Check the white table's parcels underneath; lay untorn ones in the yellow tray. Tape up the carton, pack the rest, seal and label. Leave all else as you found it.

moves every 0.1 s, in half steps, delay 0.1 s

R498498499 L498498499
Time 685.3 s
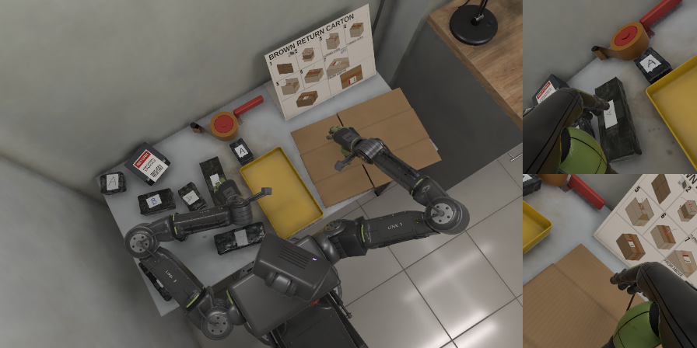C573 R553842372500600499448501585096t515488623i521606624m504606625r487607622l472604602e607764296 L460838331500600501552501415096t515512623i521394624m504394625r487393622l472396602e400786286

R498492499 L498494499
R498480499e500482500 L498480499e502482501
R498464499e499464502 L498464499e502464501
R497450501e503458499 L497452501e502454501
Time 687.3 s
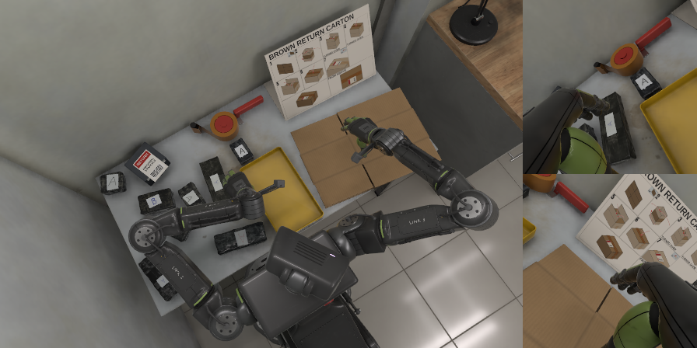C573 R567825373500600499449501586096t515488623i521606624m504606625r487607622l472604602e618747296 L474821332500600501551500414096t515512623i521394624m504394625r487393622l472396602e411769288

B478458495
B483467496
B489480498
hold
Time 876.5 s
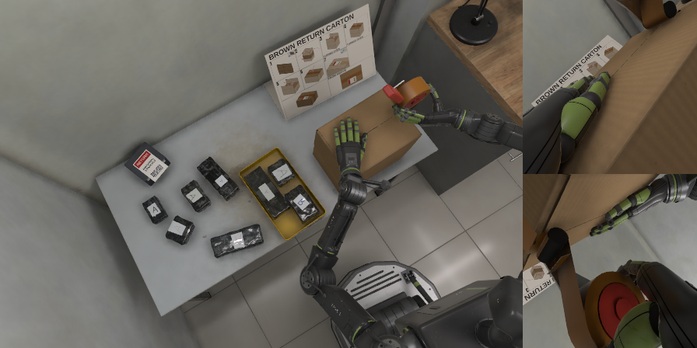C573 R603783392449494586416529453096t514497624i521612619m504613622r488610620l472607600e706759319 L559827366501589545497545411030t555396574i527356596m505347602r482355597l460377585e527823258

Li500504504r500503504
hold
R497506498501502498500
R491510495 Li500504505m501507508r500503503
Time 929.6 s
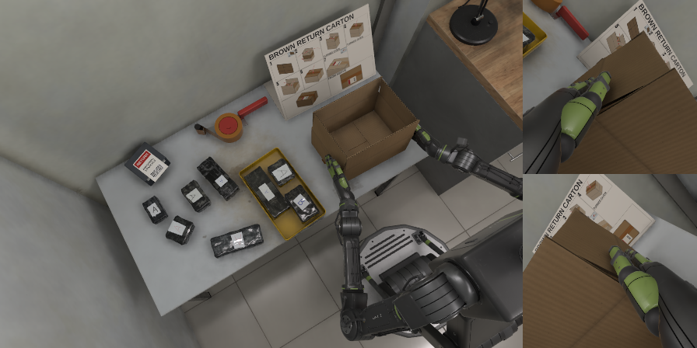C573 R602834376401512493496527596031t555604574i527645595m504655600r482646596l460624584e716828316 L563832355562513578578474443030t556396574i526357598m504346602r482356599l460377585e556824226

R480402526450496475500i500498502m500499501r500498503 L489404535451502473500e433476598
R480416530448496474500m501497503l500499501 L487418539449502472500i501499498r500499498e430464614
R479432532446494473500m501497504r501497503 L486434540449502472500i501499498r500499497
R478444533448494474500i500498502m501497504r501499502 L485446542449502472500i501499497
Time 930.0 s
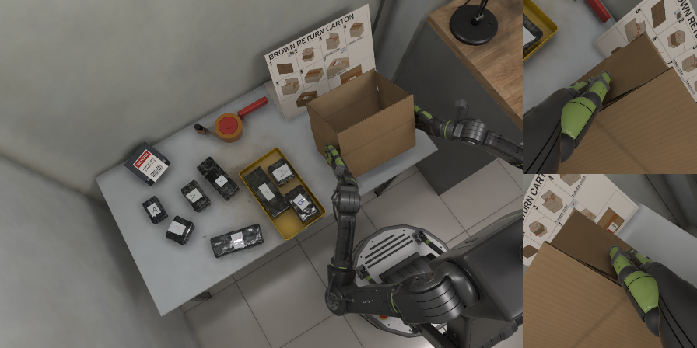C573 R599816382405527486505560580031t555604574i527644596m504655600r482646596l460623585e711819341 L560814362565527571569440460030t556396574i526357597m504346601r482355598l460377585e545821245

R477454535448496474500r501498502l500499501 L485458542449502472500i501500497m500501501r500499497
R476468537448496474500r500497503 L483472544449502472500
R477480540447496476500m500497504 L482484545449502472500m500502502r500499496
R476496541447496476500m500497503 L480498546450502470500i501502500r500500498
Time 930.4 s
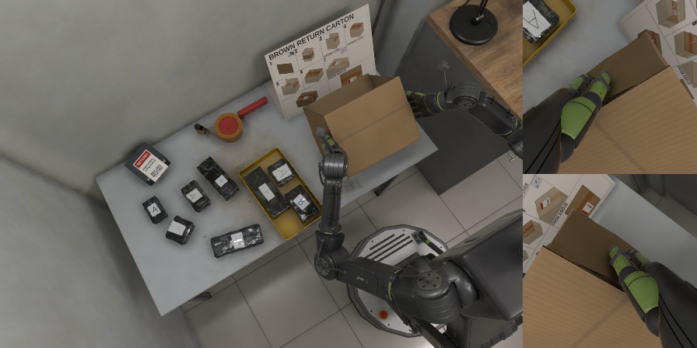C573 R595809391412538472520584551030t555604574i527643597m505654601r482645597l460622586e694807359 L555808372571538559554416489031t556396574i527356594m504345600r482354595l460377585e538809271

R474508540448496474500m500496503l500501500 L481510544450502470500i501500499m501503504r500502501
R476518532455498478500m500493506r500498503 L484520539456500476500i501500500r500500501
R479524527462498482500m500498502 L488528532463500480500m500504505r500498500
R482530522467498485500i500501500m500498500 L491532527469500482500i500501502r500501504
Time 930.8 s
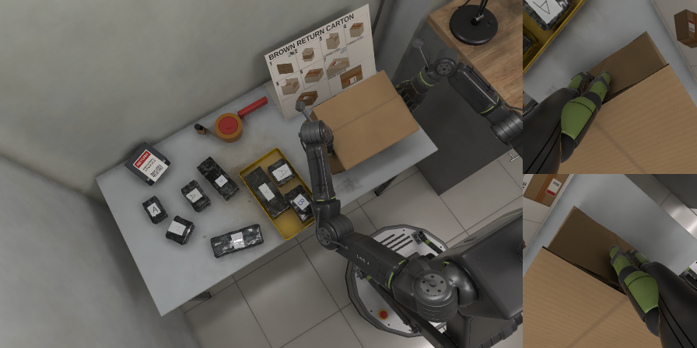C573 R590813400420541457536591520029t555604574i527643597m505652604r482644599l460623585e677795368 L551813380580542544537409520032t556396574i528356593m505344599r482353594l460376584e539795291

R487532513476500490500r500500499l500500499 L494534518479498485500m500505506r500503504
R496534507485500494500m500498500r500500499 L495534509487498490500i499501502m500505505l500502502e512466530
R511522509492500498500i500499500m500496502l500500499 L486522496i499502504r500501500e497476510
R524508510499502502500m500500499r500499501 L477508484503498499500i499501503m500504504r500501501e486496492
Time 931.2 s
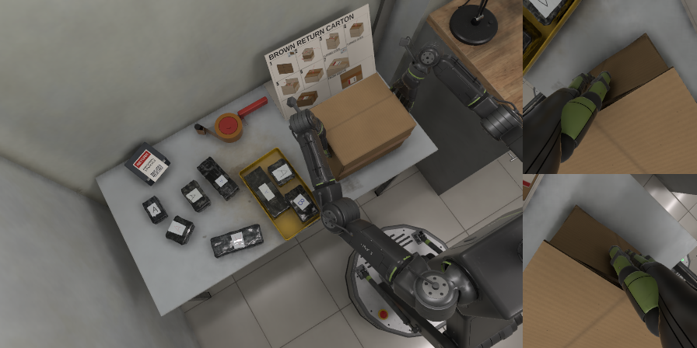C573 R589821404424541449544590506030t555604574i527644596m505653601r482645597l460623585e666788369 L549821384583540537529410533030t556396574i527357595m504347603r482355597l460378586e543786301

R533504503512502507500i500500499m500499502r500500501l500500501 L479506473513498505500i499502503m500501501l500499499e476526462
R533508492522500513500i500501500m500502500r500501500 L490508466522500513500i500499500m500498498r500500501
R527512479534500518500m500501501 L506510462531500518500m500497497
R523516469541502522500 L518512462539500521500
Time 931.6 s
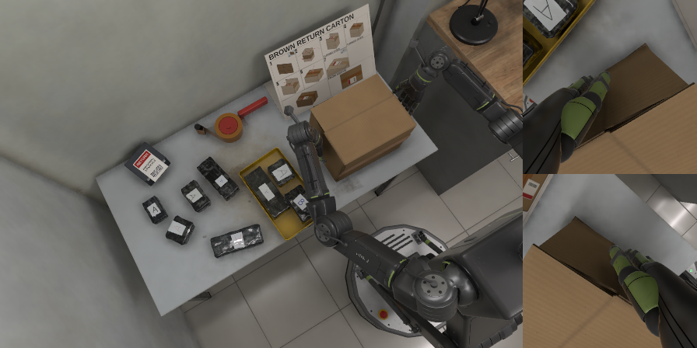C573 R595823404421541454537591517030t555604574i527644596m505653602r482645598l460623585e675794368 L545823379580541543535409523029t556396574i527357597m504348604r482355597l460377585e538791292

R521518464543500525500r500500499 L523516460545500522500e499578404
R521520461546500527500r500501499 L526518460549500524500
R519522460549500527500r500500499 L526518460552500526500
R520522458551500528500 L524518459552502526500
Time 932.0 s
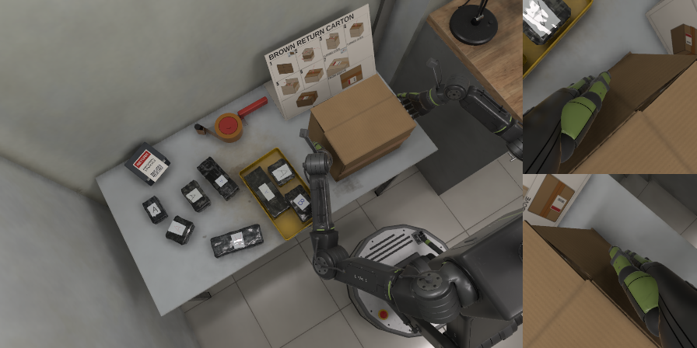C573 R599828397413538468520585548030t555604574i527644597m505653602r482646597l460623586e693808359 L549827371573539557552415492030t556396574i527356597m504347602r482355598l460377585e536808271

R520522458551500528500r500499501e578540427 L524520459552502526500
R521524461550500530500 L526520460552500526500
R521524461550500530500 L526520460552500526500
R521524461551500528500 L524522459552500526500
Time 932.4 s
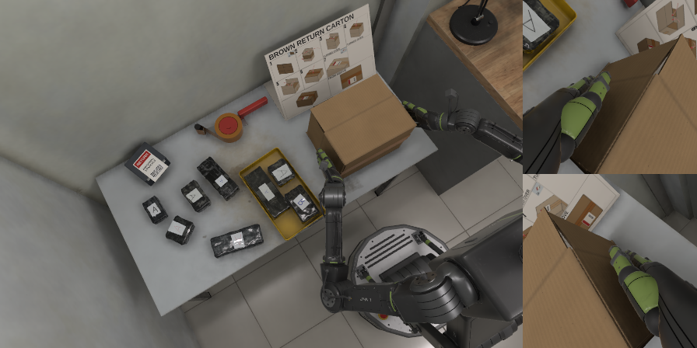C573 R603833388406528481504563577030t555604574i527644597m505653602r482645597l460623586e711818343 L554831362566529570568437462030t556396574i527356597m504347602r482355598l460377585e542818247

R519524460551500528500 L523520460552498526500
R518524462550502530500 L523522460550498525500
R514518473534502520500 L516516472536500517500
R504508489 L506506490515500506500
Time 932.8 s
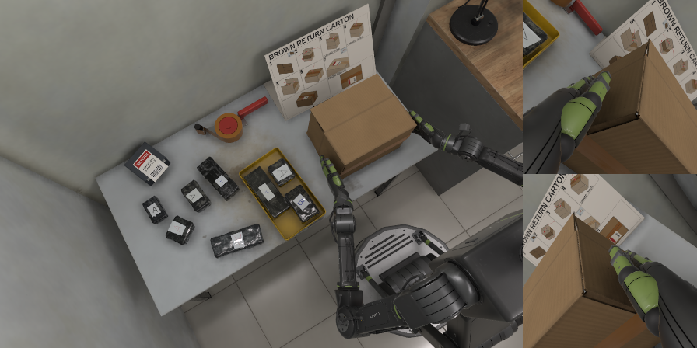C573 R607838380402514489494530595030t555604574i527644597m505653602r482645598l460623586e719824323 L559836354562514578577470444030t556396574i527356597m504347602r482355598l460377585e553823228

R500502500501500503500 L500500500
hold
hold
R506504490514500508500 L506504490513500505500
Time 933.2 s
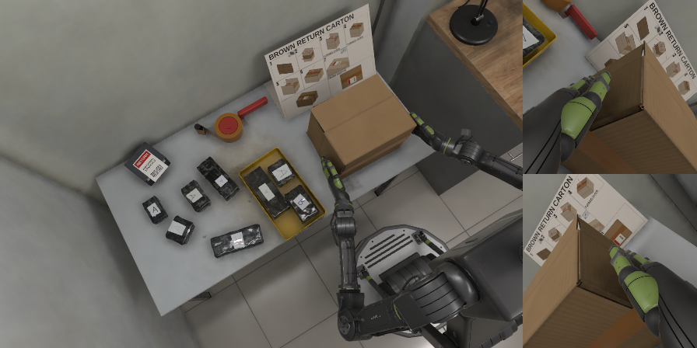C573 R607838380401512489493528596030t555604574i527644597m505653602r482645598l460623586e720824320 L559836354561513578578472443030t556396574i527356597m504347602r482355598l460377585e554823226

R508510482525500513500 L511510481525500513500
R507510483518500508500 L508508482517500510500
L504500493
hold
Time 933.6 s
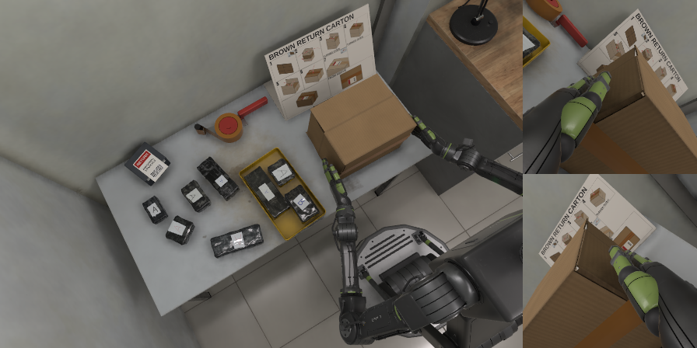C573 R609839377401507491492515599030t555604574i527644597m505653602r482645598l460623586e720825317 L561837351561507579579484441030t556396574i527356597m504347602r482355598l460377585e555823224

hold
L500500500
hold
R498498496 L503498499
R492498493 L509498501
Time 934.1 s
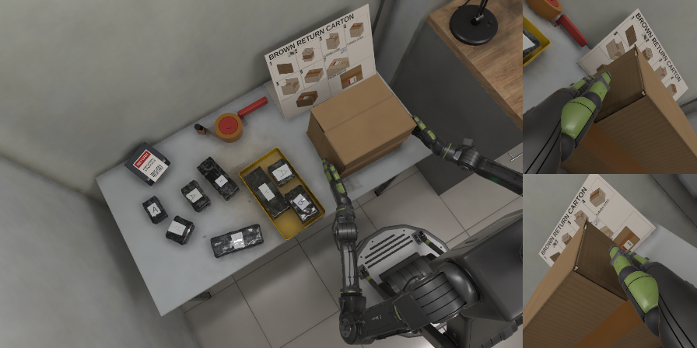C573 R608840377401507491492516598030t555604574i527644597m505653602r482645598l460623586e720825316 L561838351561508579579484441030t556396574i527356597m504347602r482355598l460377585e555823224

R488498488 L517498503
R484498484 L521498503
R484486484496500500500 L520484505498500499500
R487462487490500497500 L515460506493500496500
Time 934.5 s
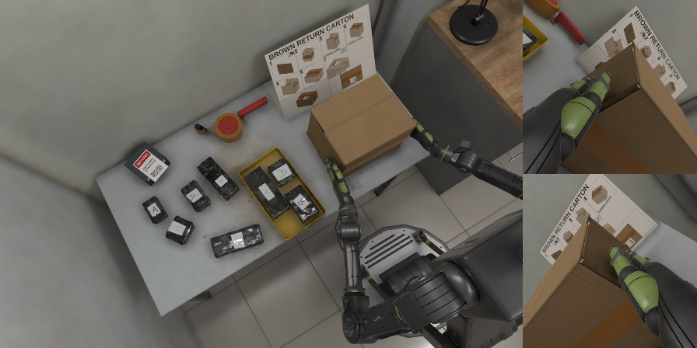C573 R606839375401507491492516598030t555604574i527644597m505653602r482645598l460623586e718827314 L564838352561508579579484441030t556396574i527356597m504347602r482355598l460377585e558825224

R489430498483500490500i500498502e491502511 L507430511483500490500e504506516
R489402507468500483500e484496546 L501404517469500482500e472498539
R487386513457500479500t501500500i500498502e468490586 L493388524458500477500i500501501
R484388519452498474500t500501500 L488390528452502474500m501502503r501502502
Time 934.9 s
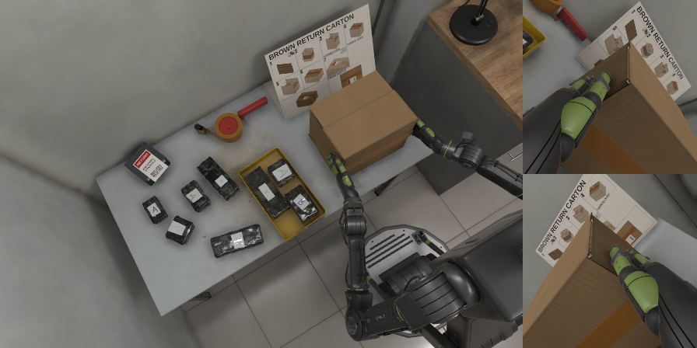C573 R604826375401513490495531595031t555604574i526645596m504655600r482646597l460623586e715828317 L565824354561514578578470445031t556396574i527355596m504345600r482354596l460377585e559826228

R482398522451496473500i501499500m501498503 L486400531451504473500m501502503
R480412526450496475500t499500500i501498501m501497503 L485416533451504473500m501503503l500501501
R479428527450496475500i501498502m501498502 L486430536451504473500i500501501r501502502
R480440530451496473500i500499501m500499501 L485444537451502473500
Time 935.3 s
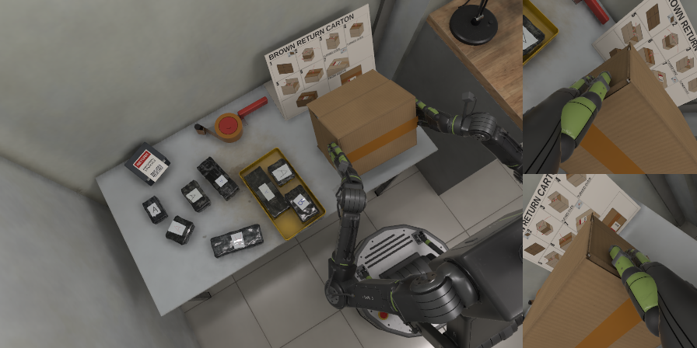C573 R600806380405528483505563577030t555604574i527644595m504655601r482646597l460623586e701821342 L561804360565529571568437463031t556396574i527356596m504346601r482354596l460377585e544819254

R480454530450496475500i500500501m500497504 L485456537451502473500i500501501r501502502
R476468532450496475500i500499501m500496504r500498502e434424572 L484472539452502472500i500501501r501502502
R475484534450496475500i500498503e457412570 L483488541452502472500e478420580
R475498534450498475500i500497504e469408561 L483504541452502472500m501502503r501503503l499501501e471408562
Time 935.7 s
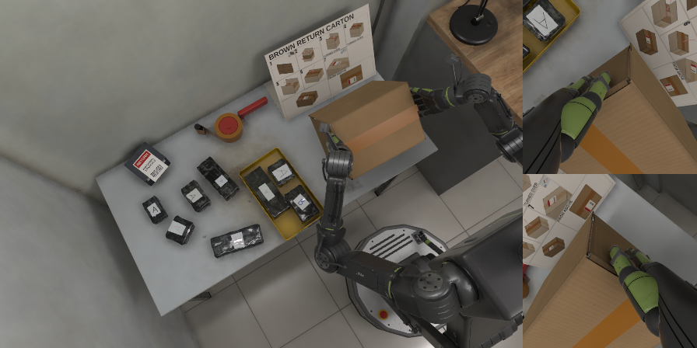C573 R596797388413538470520585549031t555604574i527645595m504655600r482646596l460623586e684806361 L557796368572539558553415491030t556396574i527356597m504346601r482355596l460377585e537805278

R475516534451498476500i500497503m500495505r500497502e468416546 L483520541454500473500e481414556
R476534532453500477500i500497504r500497502e460430532 L482536538455500474500e504432560
R482542527460500481500i499497504m500495505r499498503e453452516 L486544531465500477500r501503504
R489540514474500489500i499497504m500497504r499500501 L493542519479498485500l500501502
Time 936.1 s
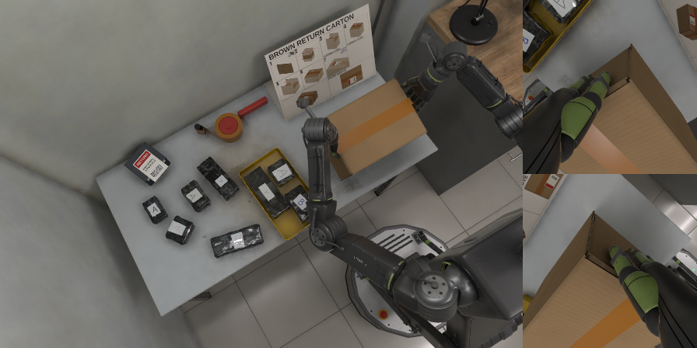C573 R592802396421542455538591517030t555604574i527644596m505654600r483644597l460623586e677789371 L553801376581542542535409524030t556396574i527356596m504346601r482355596l460377584e534787291

R499532506488500497500i499497503r499499501 L494534503491498492500i499501501
R515518506i499498502m500497504r500498501 L485518491498498496500
R529500510502502504500i499497503m500496505r501500500 L477498480504498500500l500503503
R538480506512502507500i500499500m500499501r500502499 L475476467515498506500i500499500m499500499r499500500l500500499
